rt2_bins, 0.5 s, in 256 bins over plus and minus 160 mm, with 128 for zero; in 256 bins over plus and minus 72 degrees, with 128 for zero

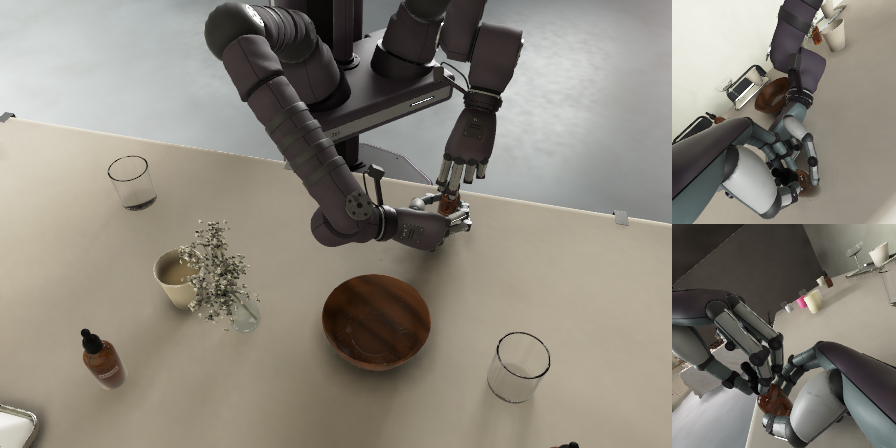R 583 -137 43, -35 87 -36, 93 38 1, 28, tips 19 17 140, 25 61 141, 7 60 141, -9 37 57, -23 36 52. L 577 -132 89, 0 1 -100, -57 82 1, 13, tips 16 -28 139, 24 -55 140, 5 -57 140, -9 -36 57, -23 -36 52. Camera 1112 -700 791, -59 35 -73, 51 86 -1

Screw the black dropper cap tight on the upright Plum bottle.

0 128 128 128 128 128 128 226 128 128 128 128 128 128 128 128 128 128 128 128 128 128 128 128 128 129 127 127 39 255 127 133 130 128 126 129 129 125 129 128 128 128 128 128 128
